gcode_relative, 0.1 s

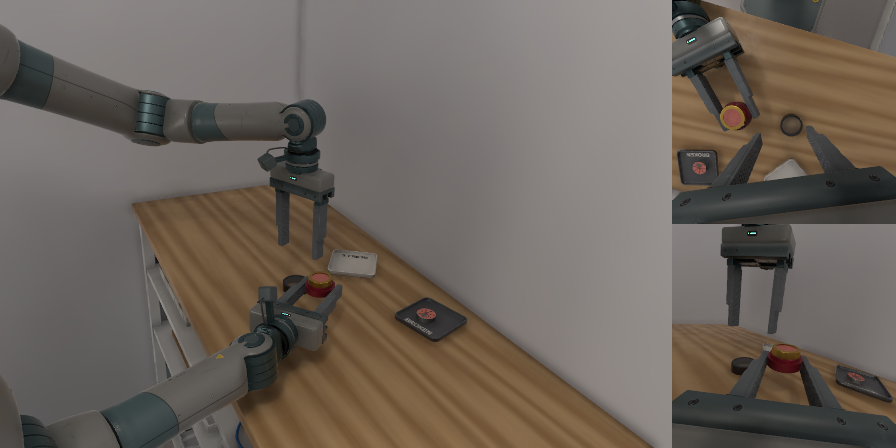R 646 128 885, 75 67 -4, 67 -75 0, 56. L 639 224 935, 0 -1 -100, -45 89 -1, 81. Base. Camera 255 -688 1433, 41 81 -41, 90 -43 5

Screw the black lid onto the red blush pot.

T1 G91 G1 X0.0 Y0.0 Z0.0 A0.0 B0.0 C0.0 S46.4
T2 G91 G1 X-0.7 Y3.4 Z-17.8
